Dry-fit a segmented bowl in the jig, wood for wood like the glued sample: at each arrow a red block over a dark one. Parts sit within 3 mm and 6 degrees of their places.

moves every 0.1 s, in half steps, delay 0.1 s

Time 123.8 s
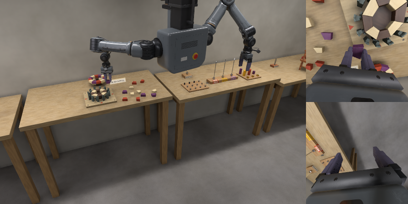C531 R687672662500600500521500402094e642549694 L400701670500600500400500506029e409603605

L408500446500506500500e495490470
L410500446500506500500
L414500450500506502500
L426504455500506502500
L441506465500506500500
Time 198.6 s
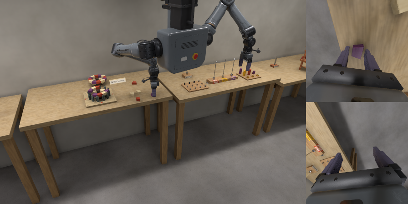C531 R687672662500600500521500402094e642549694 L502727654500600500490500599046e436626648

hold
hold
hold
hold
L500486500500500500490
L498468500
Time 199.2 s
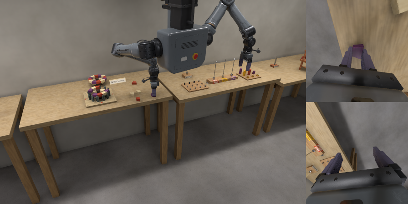C531 R687672662500600500521500402094e642549694 L502727654500600500490500599029e435625648

L492448502e492460502
L484432503500502500500e482440497
L462422504500506500500
L438424505500506500500
L416442506500506500500
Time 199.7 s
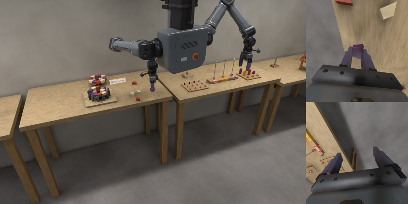C531 R687671662500600500521500402094e642549694 L495709655500600500492500600029e427609642

L404464508498506500500
L397482510498506500500
L393494509500506502500
L393498509502506502500e462484414
L393500509500506500500e471484423
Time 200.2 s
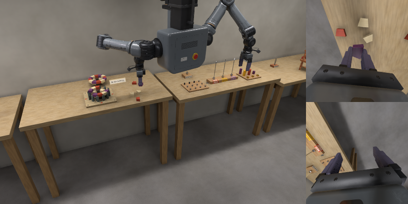C531 R687672662500600500521500402094e642549694 L471702657500600500498500600029e414603621

L393500511500506500500
L391500509500506502500
L393500509500506502500
L393500509500506500500
L393500509500506500500
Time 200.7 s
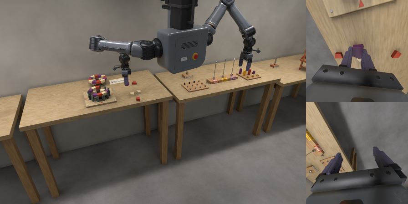C531 R687672662500600500521500402094e642549694 L441702660500600500503500600029e408601603

L393500509500506502500
L393500511502506502500e499490486
L393500511502506500500
L395498511500506500500
L401500510500506502500
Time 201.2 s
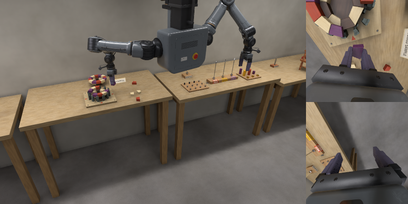C531 R687671662500600500521500402094e642549694 L411702663501600500509500600029e408600597

L416502508500506502500
L432506505500506502500
L454512504
L474516503500504500500
L490514502
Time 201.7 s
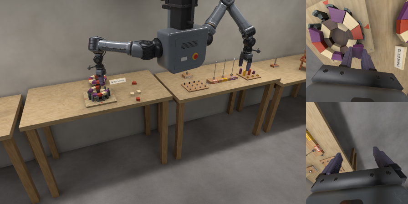C531 R687672662500600500521500402094e642549694 L390703664500600500514500599029e408601601

L498508502
L500504500
hold
hold
hold
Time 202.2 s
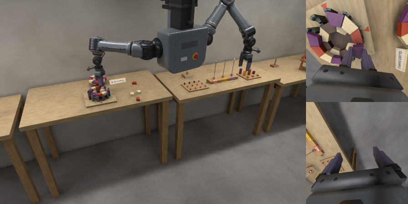C531 R687672662500600500521500402094e642549694 L388706665500600500515500599029e408603602

L500506502
L500514502
L498520500
L496524500
L496522500
L500516500
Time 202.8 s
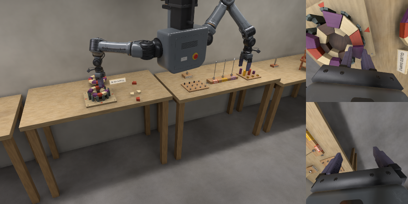C531 R687672662500600500521500402094e642549694 L388710665500600500515500599029e409605604

hold
L500502500
hold
hold
L500500500500498500510
L500500500500498500506
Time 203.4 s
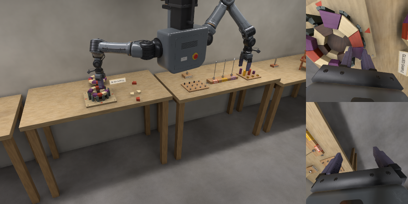C531 R687672662500600500521500402094e642549694 L388712665500600500515500599029e409606604

L500500500500500500500
hold
hold
hold
hold
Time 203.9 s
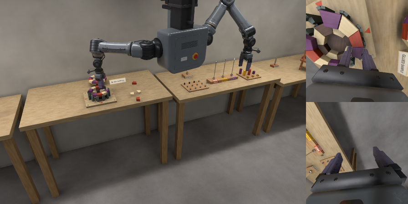C531 R687672662500600500521500402094e642549694 L388712665500600500515500599035e409606604

hold
L500486500
L504472502500500500511
L525472519
L550482538e507484526
L572490555500498500500
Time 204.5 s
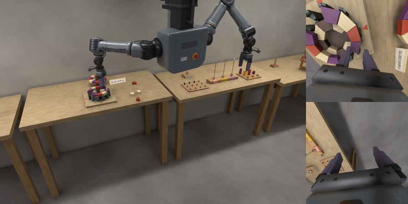C531 R687672662500600500521500402094e642549694 L391707668500600500515500599045e409604604

L581496564500496500500
L585500566
L587502566500498500500
L587500566
L585500564500498500500e529500565
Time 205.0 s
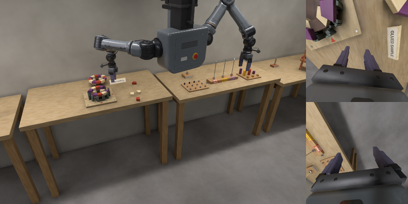C531 R687672662500600500521500402094e642549694 L414706685500600500512500599046e413604618

L585502566500496500500
L585506568
L585510566500498498500
L583514564
L579524562500498500500
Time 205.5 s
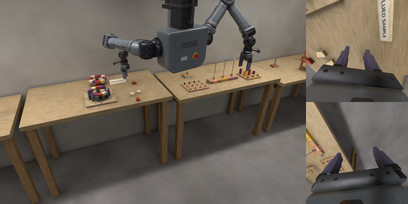C531 R687672662500600500521500402094e642549694 L440708706500600500510500600046e426607641

L576534555500496500500
L558542543
L537546530502498500500
L517542515
L508534506
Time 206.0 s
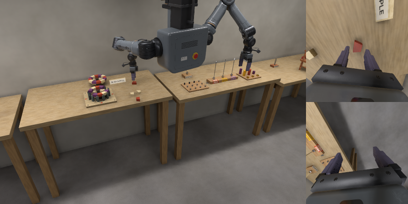C531 R687672662500600500521500402094e642549694 L454718716500600500507500600046e438615652

L502520502
L500510500500498500500
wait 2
L500500500
hold
L500502500e502494504
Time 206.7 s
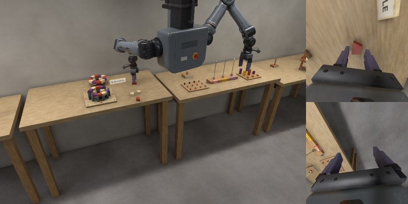C531 R687672662500600500521500402094e642549694 L454722716500600500507500600046e440618653

L500512500500502500500
L500520500
L502522498
L502516500
hold
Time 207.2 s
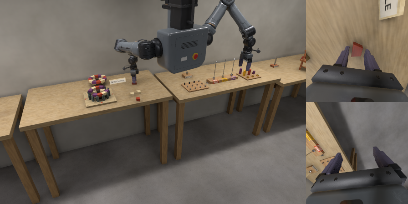C531 R687671662500600500521500402094e642549694 L455726716500600500508500600046e441620654

L498502500
L498500500500500500475
hold
hold
hold
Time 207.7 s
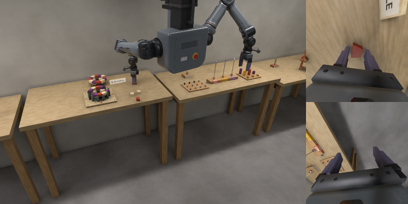C531 R687672662500600500521500402094e642549694 L455727716500600500508500600046e441620654

hold
hold
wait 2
L500486500
L500468498500502500500
L494446496500508500500
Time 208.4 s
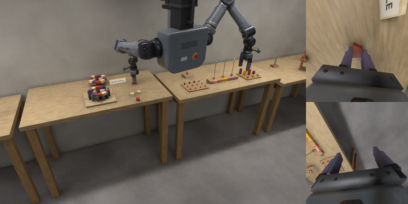C531 R687672662500600500521500402094e642549694 L455726716500600500508500600029e441620654

L486430489500514500500
L469422475500520500500
L454426460500524500500
L438442445498526500500
L429464435498526500500e449458438
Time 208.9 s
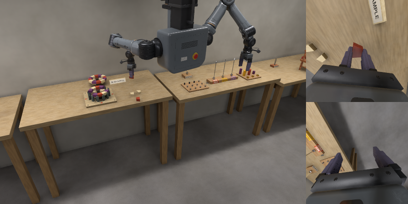C531 R687672662500600500521500402094e642549694 L448707711500600501522499597029e431607646

L423482431500526500500
L419492428500526500500
L419498428498526500500
L419500430498524500500
L419500430500524500500
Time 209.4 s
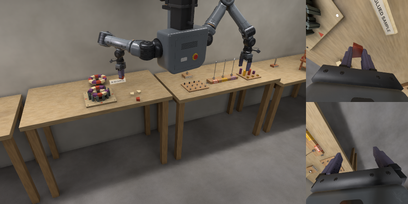C531 R687672662500600500521500402094e641550694 L424702690500600500548500587029e415599623

L419500428500526500500e473486431
L419500428500526500500e477486431
L421500430500526500500e479504431
L421502428500526500500e481514429
L419500428500526500500e485516431
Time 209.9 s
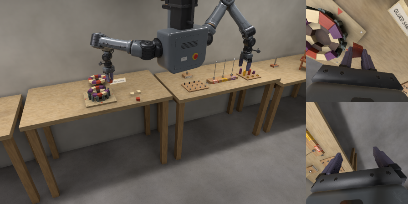C531 R687672662500600500521500402094e642549694 L402702670500600500569500573029e409599603

L419500430500526502500e491512442
L419500430500526502500e494508450
L423500433500526500500
L427500435500526500500e498512460
L434502443500526502500
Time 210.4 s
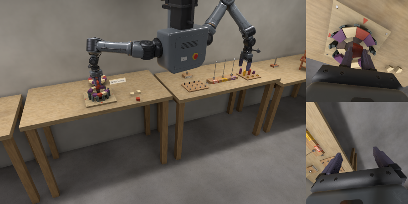C531 R687672662500600500521500402094e642549694 L380702650500600500584499554029e407601588

L446506452498524500500
L465510470500520500500
L481516485500514502500
L492514494500508502500e500512500
L498508498500504500500e500516498
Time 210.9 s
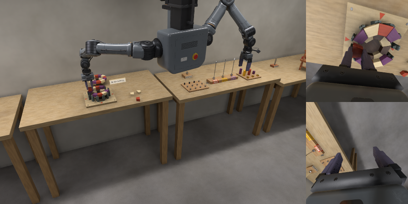C531 R687672662500600500521500402094e642549694 L369705641500600500593500537029e407604586

hold
L500502500
hold
hold
L500506502
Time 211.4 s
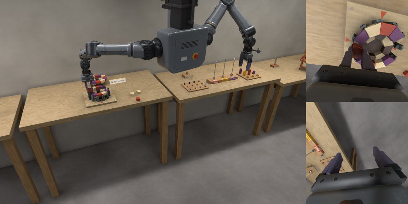C531 R687672662500600500521500402094e642549694 L369706641500600500593500536029e407605585

L500514502
L500522502
L500524504
L500522504
L500516502
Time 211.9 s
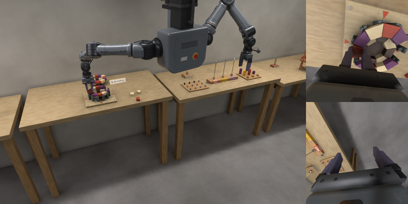C531 R687672662500600500521500402094e642549694 L369711641500600500593500536029e407607587

hold
L500502500
hold
hold
L500502500500500500510
L500502500500500500506
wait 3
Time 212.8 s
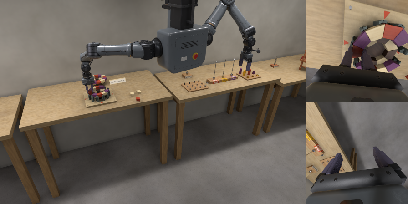C531 R687672662500600500521500402094e642549694 L369712641500600500593500536029e407608588

L500500500
hold
hold
L500486500
L504474500500500500511
L526474499500502500500
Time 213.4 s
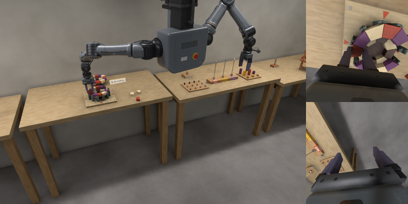C531 R687672662500600500521500402094e642549694 L369709641500600500593500536035e407607587

L556480498
L580488496500504500500
L594496496500506500500
L598500496500506498500
L598500496500504498500
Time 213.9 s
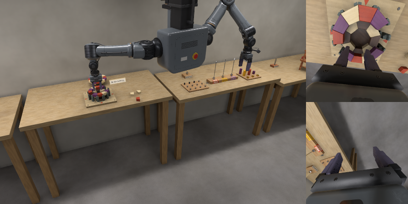C531 R687672662500600500521500402094e642549694 L391706641500600500595500532046e407606576

L598500496500504500500
Re498500500 L598500496500506500500e500496494
L598502496500506498500
L598502496500506498500
L598504494498506498500
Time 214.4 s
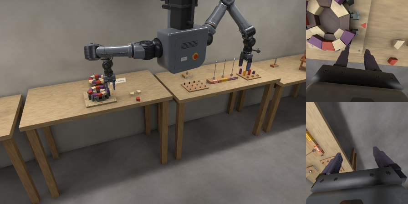C531 R687672662500600500521500402094e642549694 L419707640500600500596500527046e408606574

L598504496
L598506498500504500500
L596508496500506500500e496502548
L596512496500506498500e497502558
L596518498500506498500
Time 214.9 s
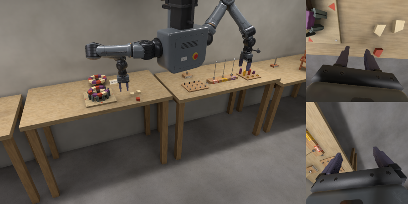C531 R687671662500600500521500402094e642549694 L443708639500600500597500523046e407607583

L592526496500506500500
L586530498500506500500
L568536497500506500500
L546540498
L524538499500504498500
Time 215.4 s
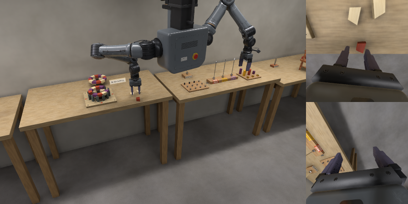C531 R687671662500600500521500402094e642549694 L466717638499600500598501518046e409613604

L510530500
L502518500
L500510500
hold
hold
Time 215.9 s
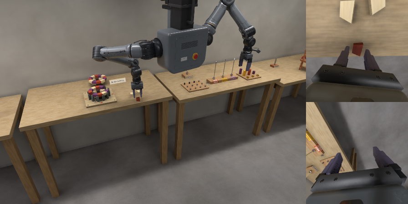C531 R687672662500600500521500402094e642549694 L468723638500600500599500517046e410619607

hold
L500510500500502500500
L500522500e504506508
L502522500e504508508
L500514502
L500506500
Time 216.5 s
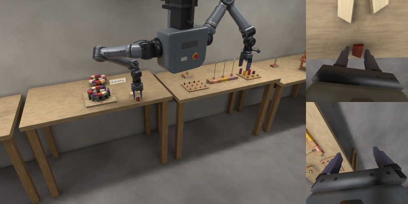C531 R687672662500600500521500402094e642549694 L468726638500600500599500516046e411620608

hold
hold
L500500500500500500475
hold
hold
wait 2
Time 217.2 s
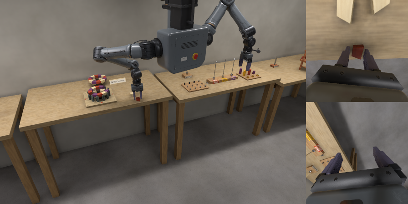C531 R687672662500600500521500402094e642549694 L468727638500600500599500516035e411620608

hold
hold
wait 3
L500488500
L500472500
L496452502500498500500
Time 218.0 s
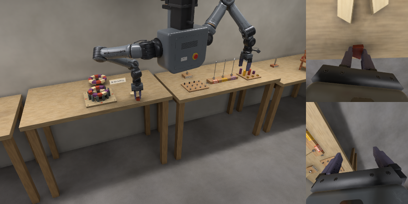C531 R687672662500600500521500402094e642549694 L468724638500600500599500516029e410619608

L486436503500496500500
L468426507500494500500
L449426512500494500500
L433442515498494500500
L419458520498494502500e494466446
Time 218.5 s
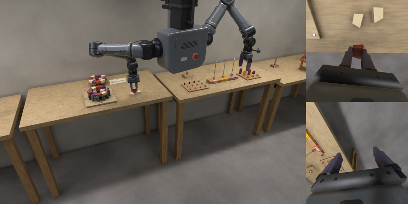C531 R687672662500600500521500402094e642549694 L457706640501600500598500521029e407607596

L411476524500494502500e496476450
L407488524500494500500e498490454
L405496524500492500500e499496466
L405500524500492500500e501498480
L405500524500494502500e499494486
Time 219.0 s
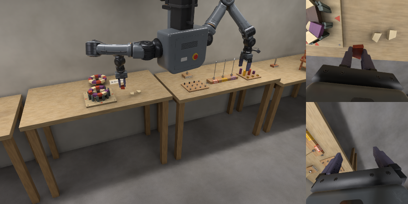C531 R687671662500600500521500402094e642549694 L431702647501600500596499527029e407604585

L405500524500494502500e500496498
L409500522500494500500e500496504
L413500522502494500500
L423502519502492502500
L439506515500492502500
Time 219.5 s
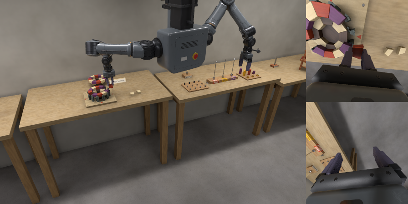C531 R687672662500600500521500402094e642549694 L409702653501600500595499533029e407603585

L462512510
L478516505500498500500
L490514502500498500500
L498508502
hold
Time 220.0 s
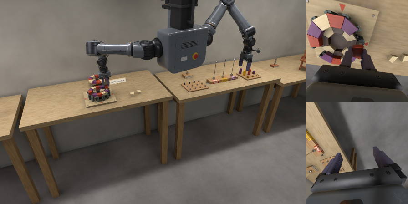C531 R687672662500600500521500402094e642549694 L401705655500600500593500536029e407604589

hold
hold
L500508500
L500516500500498500500
L502522498
L502524496
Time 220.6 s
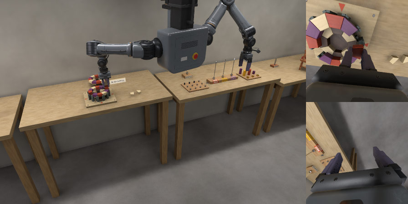C531 R687672662500600500521500402094e642549694 L401708655500600500593500537029e407605590

L500520498
L498516500
hold
L500502500
hold
